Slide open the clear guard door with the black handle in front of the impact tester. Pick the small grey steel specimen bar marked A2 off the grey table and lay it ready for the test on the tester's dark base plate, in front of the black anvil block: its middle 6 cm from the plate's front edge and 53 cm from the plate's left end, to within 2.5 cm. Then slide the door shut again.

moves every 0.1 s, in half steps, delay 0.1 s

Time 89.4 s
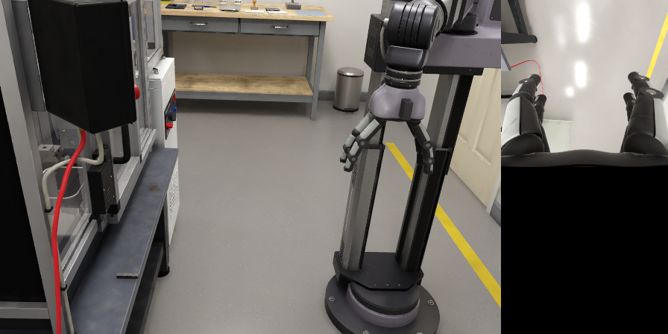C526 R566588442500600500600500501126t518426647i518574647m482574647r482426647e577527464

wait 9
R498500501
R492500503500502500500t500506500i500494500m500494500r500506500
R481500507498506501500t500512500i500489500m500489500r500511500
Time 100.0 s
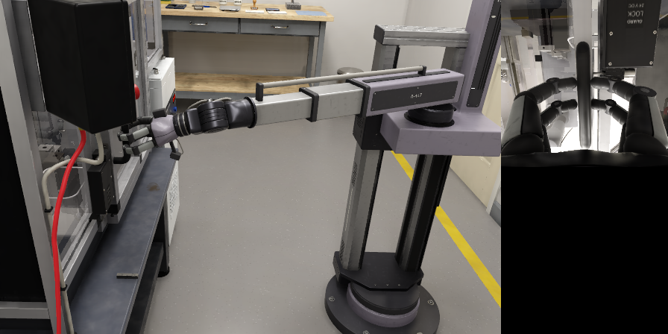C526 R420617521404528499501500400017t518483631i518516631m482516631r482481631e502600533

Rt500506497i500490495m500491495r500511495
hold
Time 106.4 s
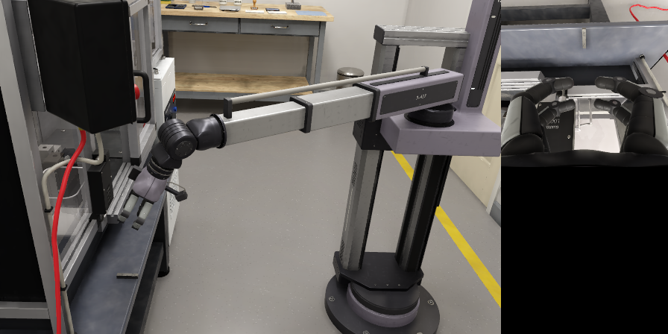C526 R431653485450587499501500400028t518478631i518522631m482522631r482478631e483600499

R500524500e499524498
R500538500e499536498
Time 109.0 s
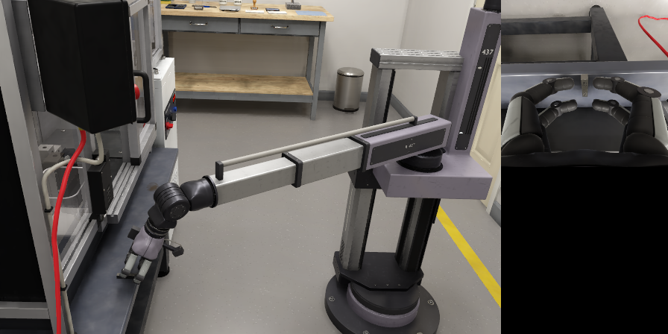C526 R428695485455589500501500400023t518480630i518519629m482518629r482481629e477641499

R478508499501500490500t500501501i500500502m500500502r500500502
R486506500t500505500i500496501m500496501r500504501
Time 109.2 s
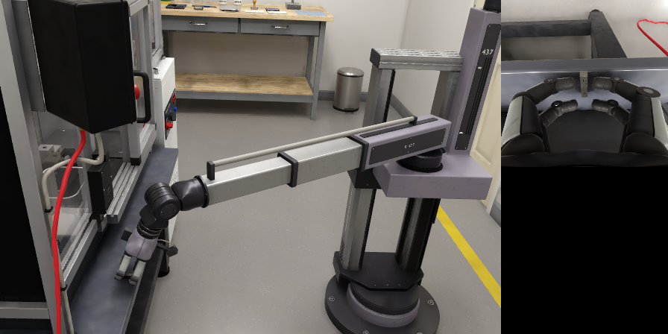C526 R425697485459591499501500400022t518481630i518518630m482518630r482482630e472641499

R494502499501500497500i500496501m500496501r500504501
Rt500504500i500495500m500495500r500505500
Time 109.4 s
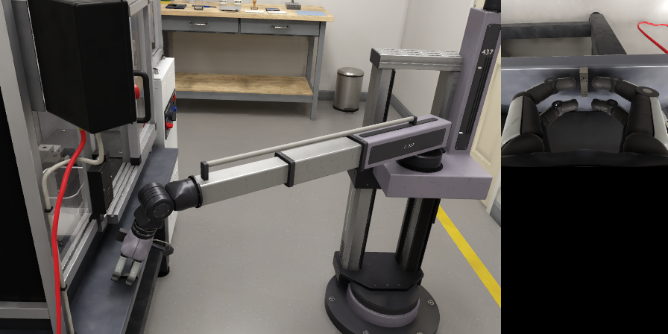C526 R423697485461592500501500400019t518482630i518517631m482517631r482483631e469641498

Rt500503500i500495500m500495500r500505500
R500500500t500503500i500495500m500495500r500505500
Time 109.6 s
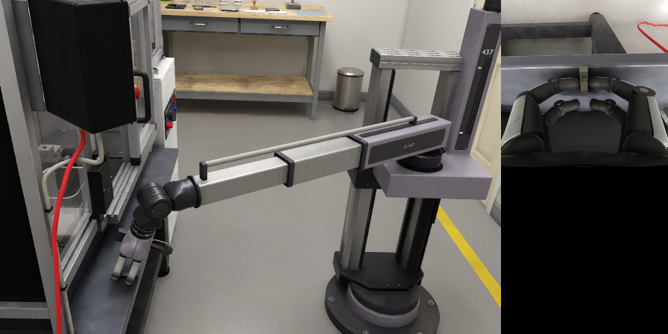C526 R423697485461592500501500400013t518485630i518514631m482514631r482486631e468641498

Rt500503500i500495500m500495500r500505500
Rt500504500i500499500m500495500r500505500
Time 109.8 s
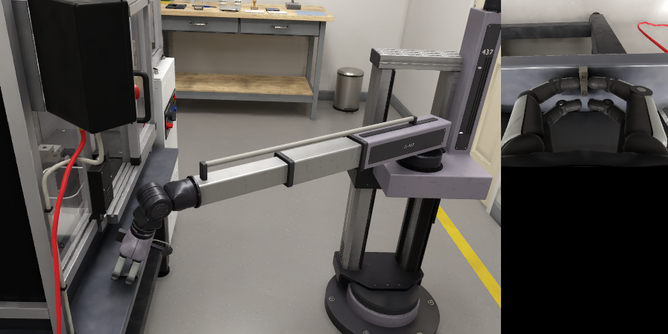C526 R423697485461592500501500400009t518487630i518512631m482511631r482489631e468641498

Rt500498500m500495500r500505500
Rt500501499i500496498m500498498r500502498
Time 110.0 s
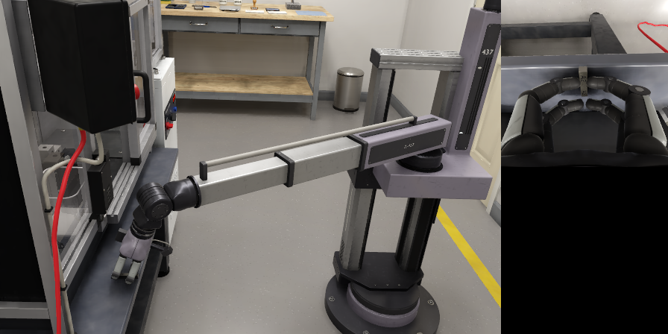C526 R423697485461592500501500400007t518488631i518511631m482508631r482492631e468641498

Rt500503497i500491495m500495496r500505496
Rt500507496i500489494m500492494r500508494
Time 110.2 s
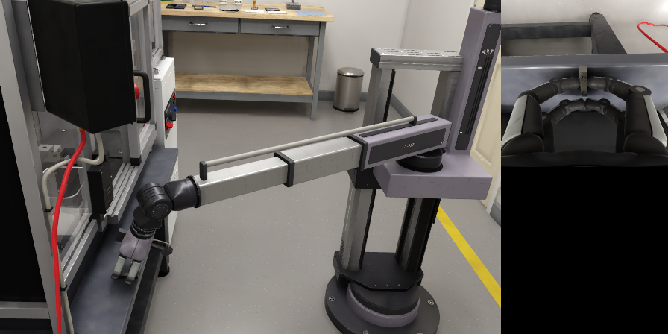C526 R423697485461592500501500400008t518487631i518511631m482507631r482493631e468641498

Ri500490494m500492495r500508495
Rt500507496i500490494m500492495r500509495
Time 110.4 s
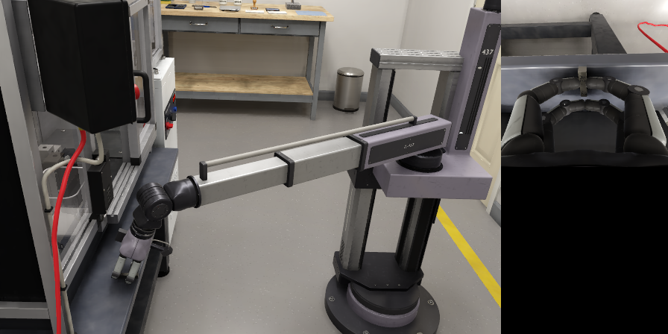C526 R423697485461592500501500400005t518488630i518509630m482506629r482494629e468641498

R502498499499500503500
R504494500500500507500t500507497
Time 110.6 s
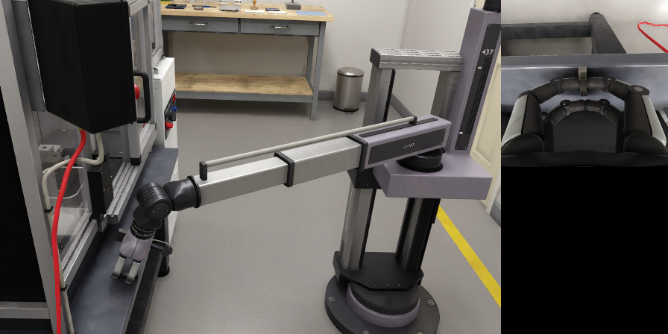C526 R423697485461592500501500400005t518488630i518509630m482506629r482494629e468641498

R514490500500500512500
R523488502500500514500
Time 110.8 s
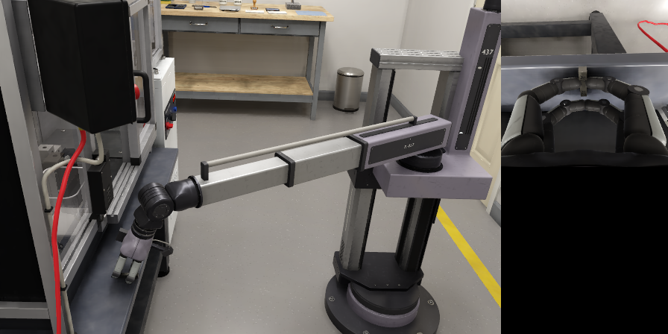C526 R423697485459591500501500400005t518488630i518509630m482506629r482494629e470641498

R529486501500500514500
R531488500500500512500
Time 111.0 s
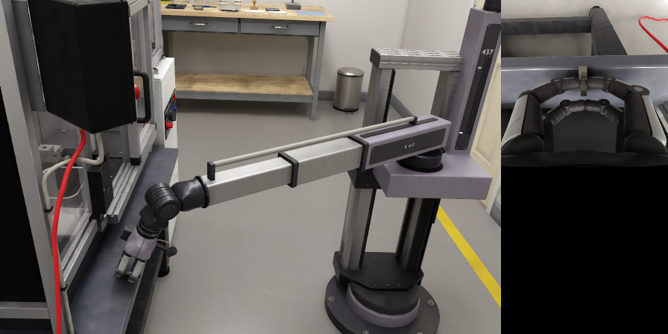C526 R425695485455589500501500400005t518489630i518509630m482506629r482494629e475641498

R528492499500500507500
R522496501
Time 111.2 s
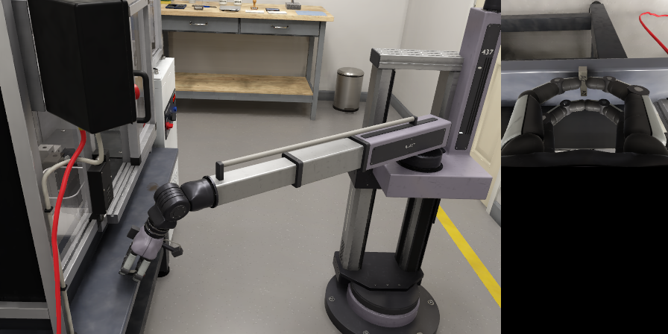C526 R428694485451587500501500400005t518489630i518509630m482506629r482494629e480641499

hold
hold
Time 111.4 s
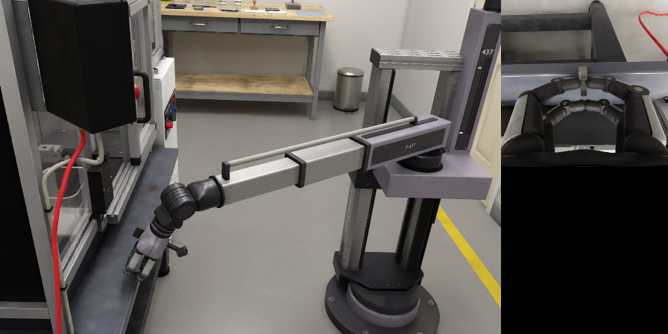C526 R431694485450586499501500400005t518489630i518509630m482506629r482494629e483641499

R500500500
hold
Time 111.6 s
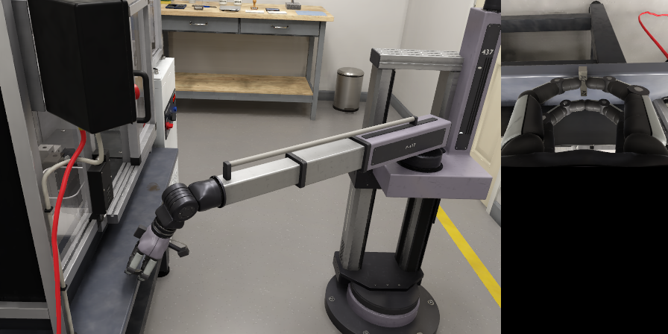C526 R431694485450586500501500400005t518489630i518509630m482506629r482494629e483641499

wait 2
R500496500
R500486500e500488500
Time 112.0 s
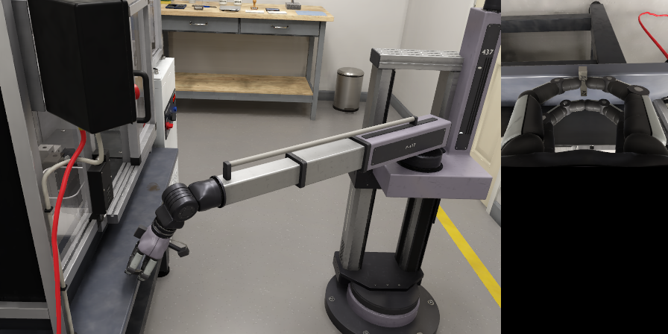C526 R431694485450587500501500400005t518489630i518509630m482506629r482494629e483641499

R500474500e500474500
R500460500e503462501
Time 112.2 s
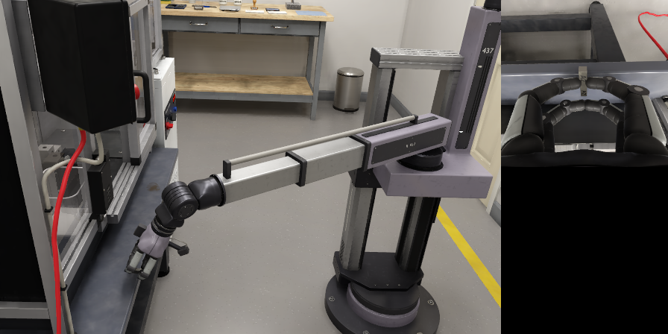C526 R431693485450587500501500400005t518489630i518509630m482506629r482494629e483639499

R500446500e506454501
R500440500e507454500
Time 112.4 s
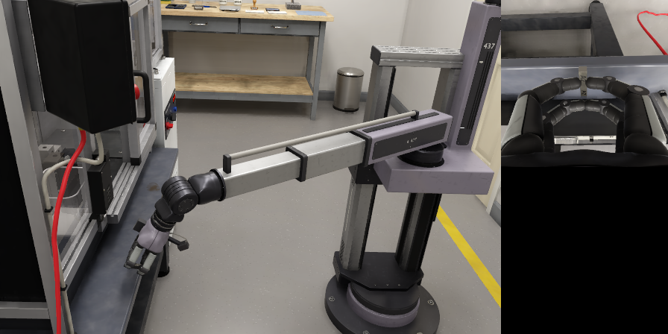C526 R431688485450586500501500400005t518489630i518509630m482506629r482494629e483636499

R500442500e507454500
R500442500e504454500
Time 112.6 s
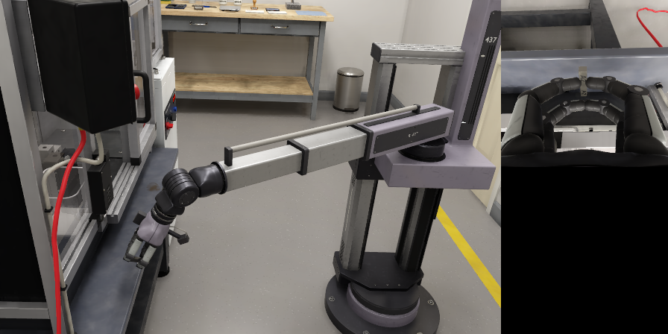C526 R431683485449586500501500400005t518489630i518509630m482506629r482494629e484631499

R500444500e503454501
R500446500e500454500
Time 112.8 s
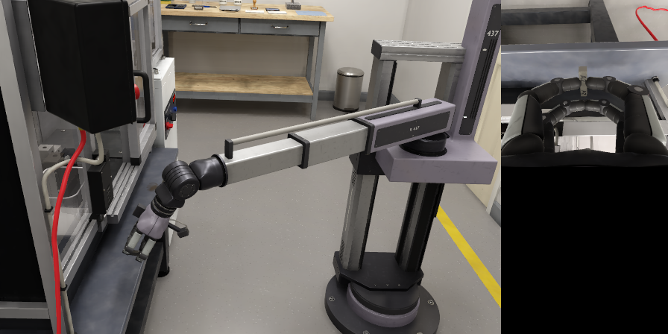C526 R431677485448585500501500400005t518489630i518509630m482506629r482494629e484626499

R500446500e500454500
R500444500e503454501
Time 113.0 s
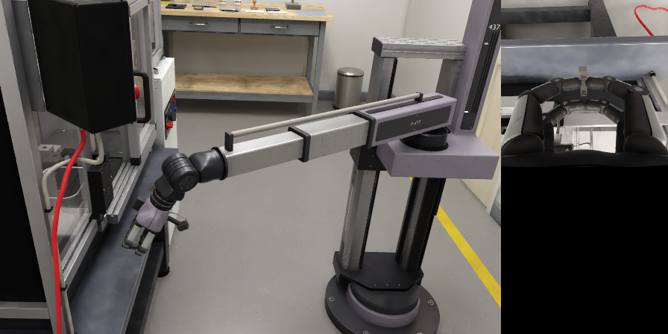C526 R431672485448586500501500400005t518489630i518509630m482506629r482494629e484621499

R500444500e503454501
R500446500e503454501
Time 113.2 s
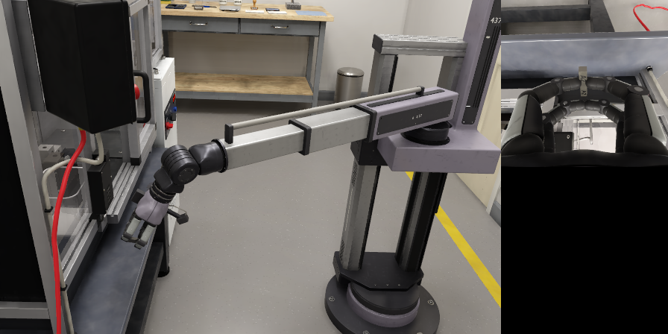C526 R431667485448586500501500400005t518489630i518509630m482506629r482494629e484616499

R500452500e497454499
R500466500e493462500
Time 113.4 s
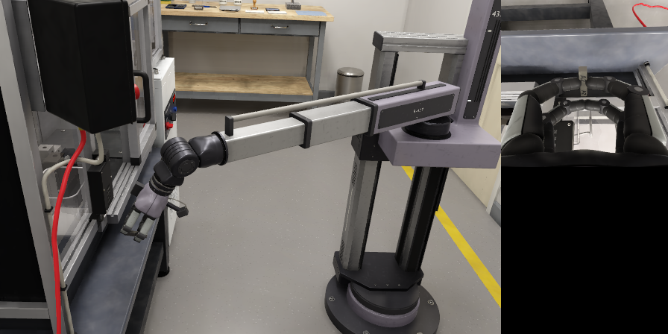C526 R431662485448586500501500400005t518489630i518509630m482506629r482494629e484611499

R500482500
hold
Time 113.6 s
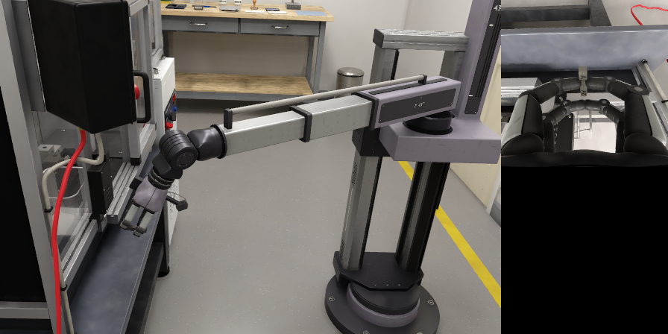C526 R431659485450587500501500400005t518489630i518509630m482506629r482494629e483606499

hold
hold
hold
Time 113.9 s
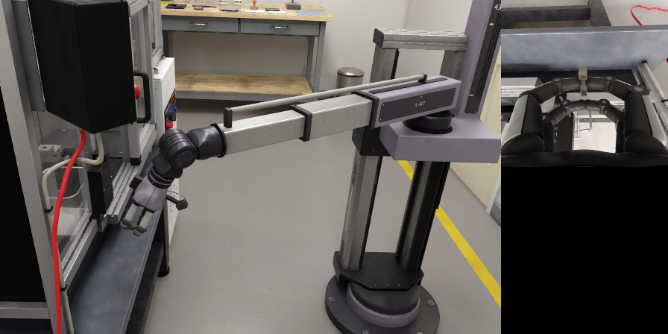C526 R431659485450587500501500400005t518489630i518509630m482506629r482494629e483606499

R499502510499500498500
R499506524500500496500
R498510546501500490500
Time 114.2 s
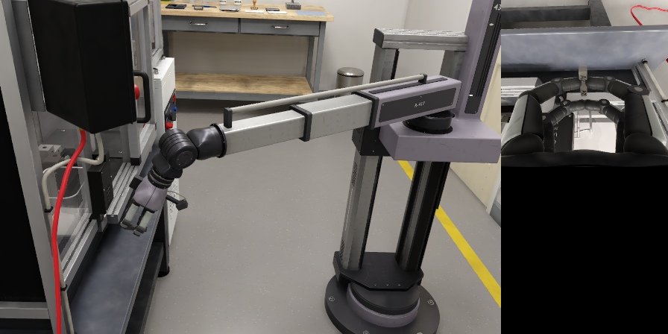C526 R431659485450587499501500400005t518489630i518509630m482506629r482494629e483606500

R496512566501502487500
R491512588500502486500
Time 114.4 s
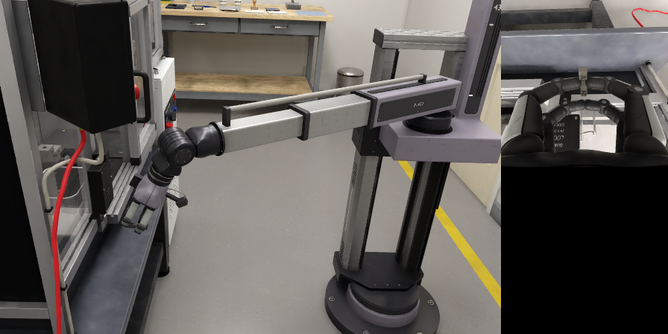C526 R431660490453588499501500400005t518489630i518509630m482506629r482494629e481606503

R488510602499504487500
R482508610500506488500
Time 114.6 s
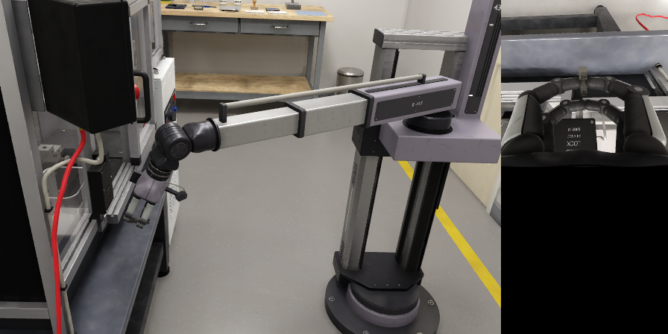C526 R430661499457590500500500400005t518489630i518509630m482506629r482494629e479606511

R477504611500508493500
R471502608501510497500
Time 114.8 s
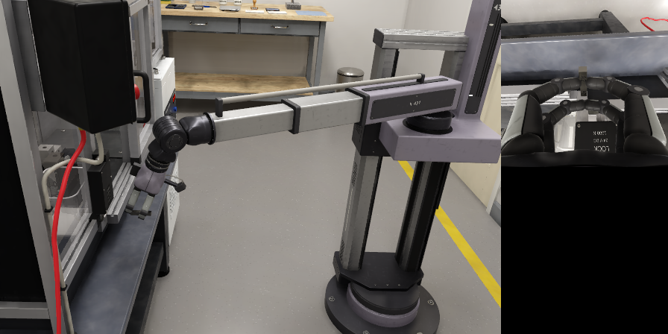C526 R429662507460592500499500400005t518489630i518509630m482506629r482494629e475606521

R467502606500512500500
R457500600500512500500
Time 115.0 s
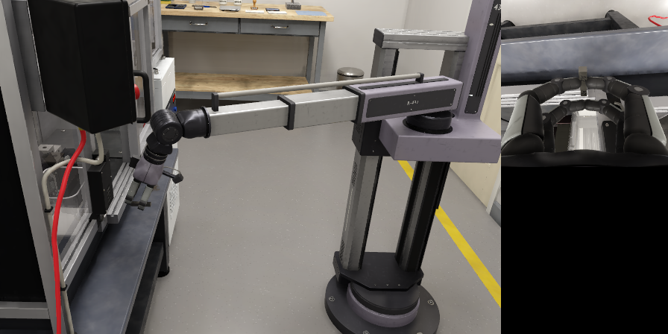C526 R426663521462593502495500400005t518489630i518509630m482506629r482494629e472606530

R446500598502514499500
R435498588502516499500
